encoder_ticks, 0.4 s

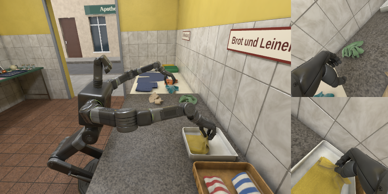R joints 120 43 -114 67 -98 46 -144, 729 -336 74, 17 -1 -99, 98 -6 17, 0, tips 17 37 125, 22 52 126, 5 52 125, -12 47 122, -28 49 109. L joints 108 59 -76 77 90 -64 -1, 646 365 142, 16 -6 -98, -93 33 -17, 46, tips 15 -16 124, 21 -77 125, 4 -77 125, -12 -78 122, -28 -79 109. Torso joints 171. Base. Camera 381 -968 604, 1 91 -41, 100 -3 -3
3418,2537,756,2815,930,2569,406,0,17,37,125,22,52,126,5,52,125,-12,47,122,-28,49,109,3277,2718,1183,2922,3075,1322,2032,46,15,-16,124,21,-77,125,4,-77,125,-12,-78,122,-28,-79,109,171,0,0,2048

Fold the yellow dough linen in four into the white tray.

3372,2494,769,2729,952,2538,365,0,20,75,105,19,30,116,5,42,120,-12,47,122,-28,50,109,3277,2719,1183,2922,3075,1322,2032,46,15,-16,124,21,-78,125,4,-78,125,-12,-78,122,-28,-80,109,171,0,0,2048
